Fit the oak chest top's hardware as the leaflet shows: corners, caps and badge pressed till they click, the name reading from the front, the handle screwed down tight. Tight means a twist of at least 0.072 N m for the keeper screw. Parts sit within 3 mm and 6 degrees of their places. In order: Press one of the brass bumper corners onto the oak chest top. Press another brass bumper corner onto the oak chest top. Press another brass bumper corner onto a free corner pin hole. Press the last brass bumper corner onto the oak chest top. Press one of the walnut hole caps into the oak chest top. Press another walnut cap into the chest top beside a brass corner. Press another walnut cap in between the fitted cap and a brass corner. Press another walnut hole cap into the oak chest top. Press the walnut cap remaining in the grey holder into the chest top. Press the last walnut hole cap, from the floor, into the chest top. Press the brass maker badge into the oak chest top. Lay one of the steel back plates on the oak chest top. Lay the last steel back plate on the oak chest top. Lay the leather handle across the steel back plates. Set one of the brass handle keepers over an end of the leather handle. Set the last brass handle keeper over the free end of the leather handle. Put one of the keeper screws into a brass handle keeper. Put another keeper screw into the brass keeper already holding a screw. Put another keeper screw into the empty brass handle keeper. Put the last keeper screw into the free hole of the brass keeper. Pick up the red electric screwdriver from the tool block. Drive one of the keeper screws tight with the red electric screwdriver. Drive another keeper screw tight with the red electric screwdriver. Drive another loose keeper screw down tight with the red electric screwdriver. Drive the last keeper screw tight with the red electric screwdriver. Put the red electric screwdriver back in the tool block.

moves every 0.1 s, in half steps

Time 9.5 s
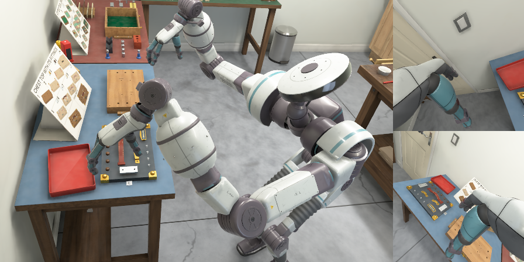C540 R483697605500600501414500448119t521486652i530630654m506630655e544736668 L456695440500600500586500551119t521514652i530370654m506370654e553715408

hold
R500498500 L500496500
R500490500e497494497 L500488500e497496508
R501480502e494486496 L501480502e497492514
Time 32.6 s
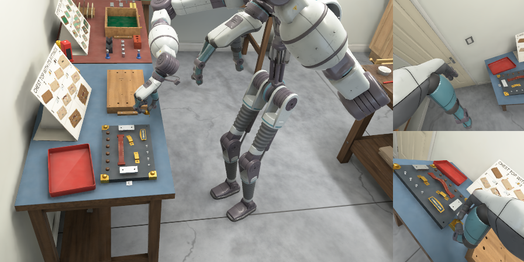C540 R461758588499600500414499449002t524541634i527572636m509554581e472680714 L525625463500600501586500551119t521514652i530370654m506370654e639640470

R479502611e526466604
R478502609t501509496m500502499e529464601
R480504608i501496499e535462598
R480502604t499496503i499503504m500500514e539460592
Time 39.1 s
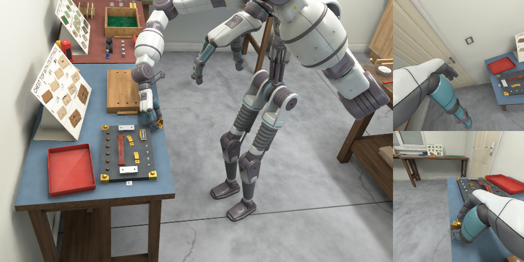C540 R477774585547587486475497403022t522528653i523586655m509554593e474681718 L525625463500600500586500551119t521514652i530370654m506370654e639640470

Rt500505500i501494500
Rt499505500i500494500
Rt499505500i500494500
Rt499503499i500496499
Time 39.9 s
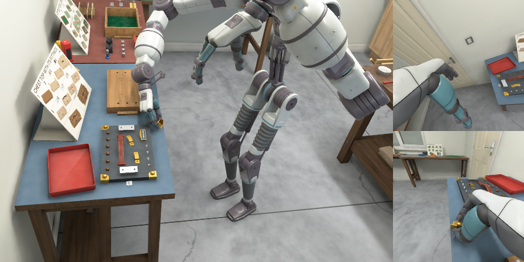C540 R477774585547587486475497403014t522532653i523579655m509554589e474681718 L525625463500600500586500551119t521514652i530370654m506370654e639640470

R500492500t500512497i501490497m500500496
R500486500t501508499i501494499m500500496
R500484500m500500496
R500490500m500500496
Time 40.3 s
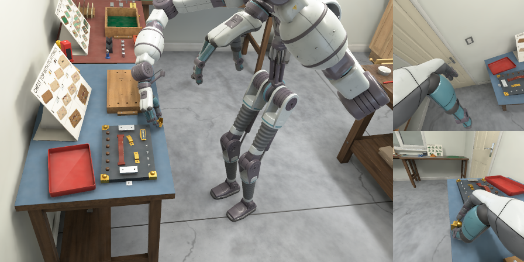C540 R477771585546587486475497403015t522532653i523581655m509554584e474680719 L525625463500600500586500551119t521514652i530370654m506370654e639640470

R500496500m500500496
R500498500
Ri501492498m500501497
hold
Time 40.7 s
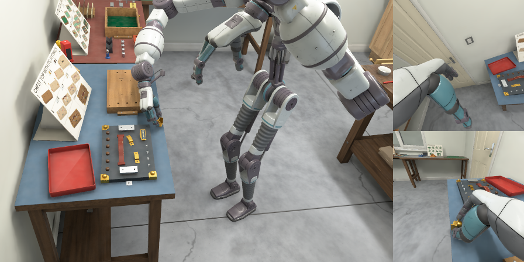C540 R477771585546587486475497403015t522532653i523581655m509554580e474680719 L525625463500600500586500551119t521514652i530370654m506370654e639640470

R500492500
R500476500
R499450503
R496424506e493456520
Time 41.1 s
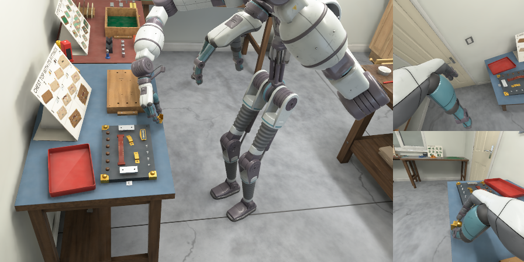C540 R477763585546587485475497403015t522532653i523580655m509555579e473677721 L525625463500600500586500551119t521514652i530370654m506370654e639640470

R494422516502502506500t501508498i501492498m500501499e491444525
R489444531508504514500t501510498i501490498e493440531
R483474548512504523500t502512497i502488497
R476486558513506531500t502513497i502487496
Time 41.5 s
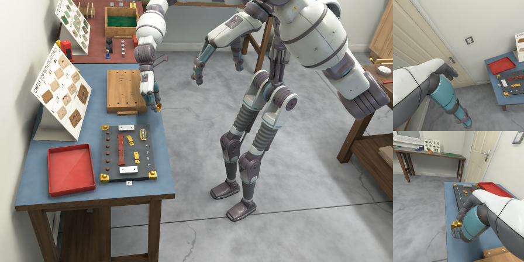C540 R473753592534593489473499404015t522533653i523580655m509556578e472665728 L525625463500600500586500551119t521514652i530370654m506370654e639640470

R474494563514508533500t502515496i502485495
R473498565514508533500t501516496i502484495
R473498565515508535500
R473498565515508535500
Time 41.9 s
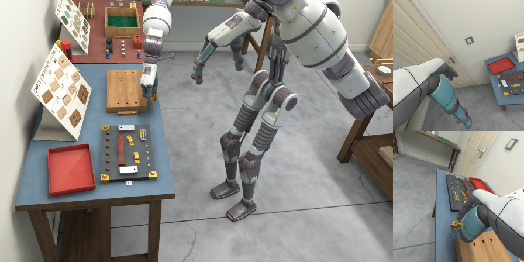C540 R467753607509600498467501406015t522533653i523580655m509556578e476660738 L525625463500600500586500551119t521514652i530370654m506370654e639640470

R473500565515506535500t502516496
R473500565515506535500
R473500565515508535500e524494538
R472502568515508535500e524494536
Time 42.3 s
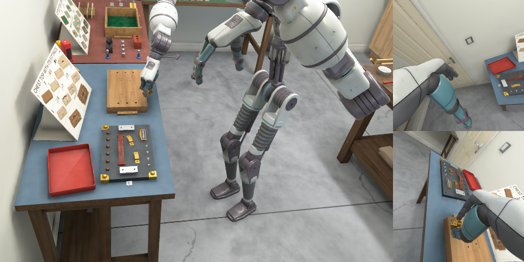C540 R460753621484598508461501408015t522533653i523580655m509556578e482659747 L525625463500600500586500551119t521514652i530370654m506370654e639640470

R471502566515508535500e523498534
R474504567515508535500e523502529
R473502565515508535500e522502528
R473502565515508535500e521504524
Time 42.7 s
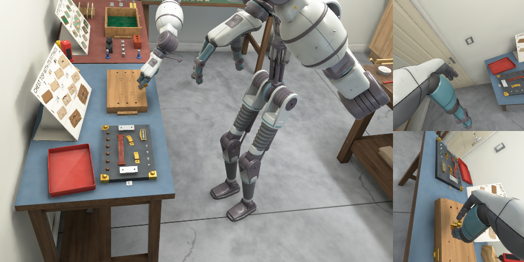C540 R453753636461590519456499410015t522533653i523580655m509556578e487659754 L525625463500600500586500551119t521514652i530370654m506370654e639640470

R473506565515508537500e517506521
R473506565515508537500
R476512558513508531500
R483524546513506525500
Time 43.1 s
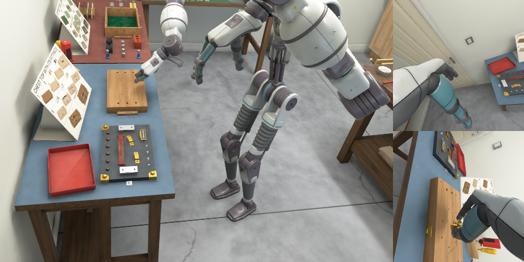C540 R446754649443577529451496413015t522533653i523580655m509556578e491660759 L525625463500600500586500551119t521514652i530370654m506370654e639640470

R488532529509504516500
R493536514
R498530505501500502500t501511497i501490497
R500514500t501507499i501494499
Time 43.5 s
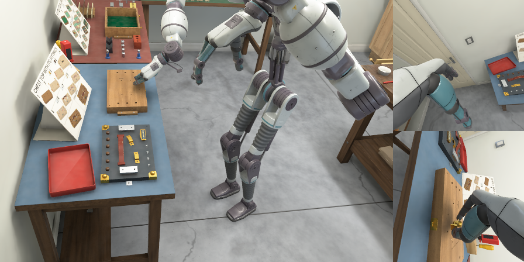C540 R445760652439573531451496413015t522532653i523580655m509556578e491663758 L525625463500600500586500551119t521514652i530370654m506370654e639640470

hold
hold
Ri501492498
R499502498503500501500
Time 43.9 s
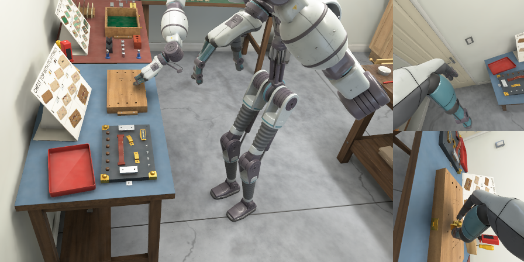C540 R445760652439573532451496413015t523532653i523580655m509556578e491664758 L525625463500600500586500551119t521514652i530370654m506370654e639640470

R498504496
R498506496503500501500
R497508499503500501500
R500508500
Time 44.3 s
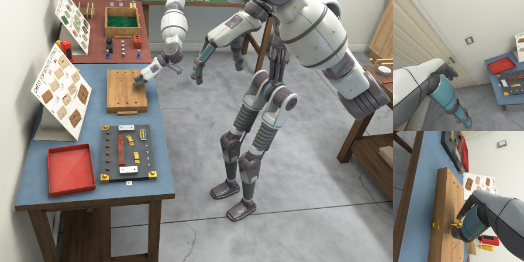C540 R445761652438572533451497413016t523532654i523580655m509556578e490665757 L525625463500600500586500551119t521514652i530370654m506370654e639640470

R501506502
R500504500
R500502500
hold
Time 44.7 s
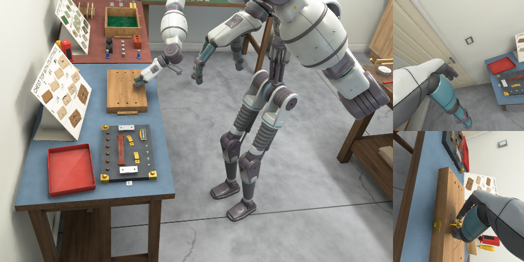C540 R445762652438571533451497413016t523532654i523580655m509556578e490665756 L525625463500600500586500551119t521514652i530370654m506370654e639640470

hold
Rt500504499i500496499
Rt501500500i500499500
Rt500499500i500501500
hold
Rt500499500i500501500
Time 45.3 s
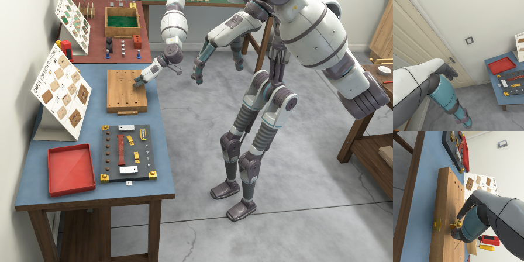C540 R445762652438572533451497413018t523531654i523582655m509556578e490665756 L525625463500600500586500551119t521514652i530370654m506370654e639640470

Rt500499500i500501500
Rt500495500i499505500m500500501
Rt499493500i499508500m500499506
Rt499495500m500499507
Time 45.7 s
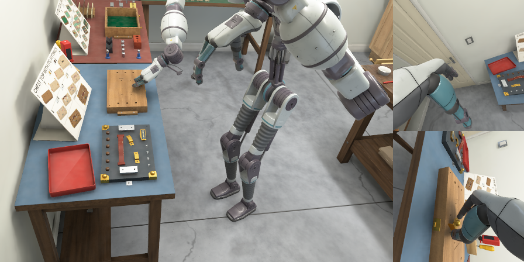C540 R445762652438572533451497413024t522527654i522586655m509555580e490665756 L525625463500600500586500551119t521514652i530370654m506370654e639640470

Rt499499500m500500507
Rm500500507
Rm500500507
Rm500500503
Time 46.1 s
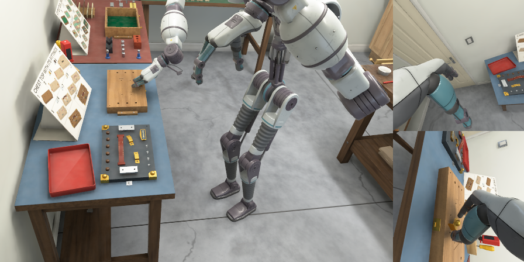C540 R445762652438572533451497413027t522525654i522590655m509555590e490665756 L525625463500600500586500551119t521514652i530370654m506370654e639640470

Rm500500503
R500496500
R500488500
R500478500
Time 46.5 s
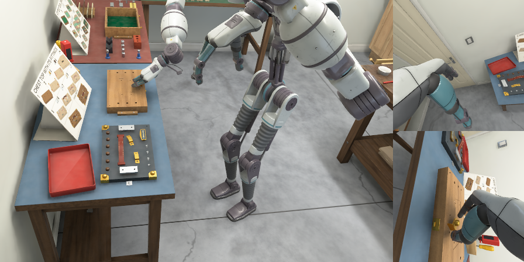C540 R445761652438571533451497413027t522525654i522590655m509555592e490665757 L525625463500600500586500551119t521514652i530370654m506370654e639640470

R500472500
R500462500
R500450500e503474512
R500450500e503472512
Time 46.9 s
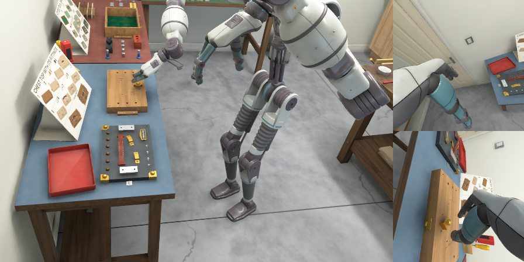C540 R445753652438571533451497413027t522525654i522590655m509555592e491661759 L525625463500600500586500551119t521514652i530370654m506370654e639640470

R500462500
R500476500
hold
hold
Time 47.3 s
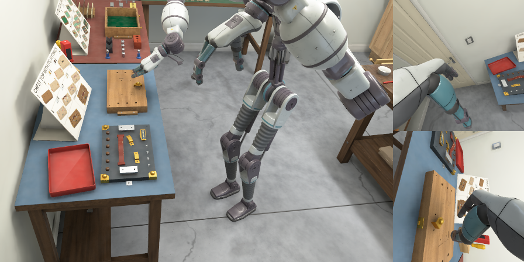C540 R445747652438572533451497413027t522525654i522590655m509555592e492658760 L525625463500600500586500551119t521514652i530370654m506370654e639640470

hold
Rt500499500i500502500
Rt499491501i499511501
Rt499477502i499525501
Rt500469500i500529499
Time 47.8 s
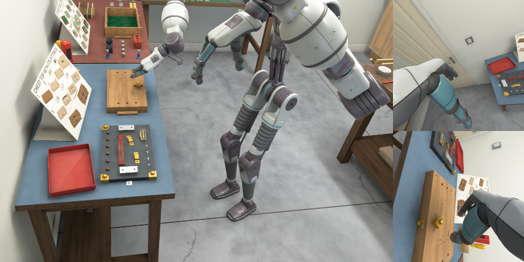C540 R445747652438572533451497413042t521516655i521602656m509555592e492658760 L525625463500600500586500551119t521514652i530370654m506370654e639640470

Rt501470497i501527497
hold
Ri500508498
hold
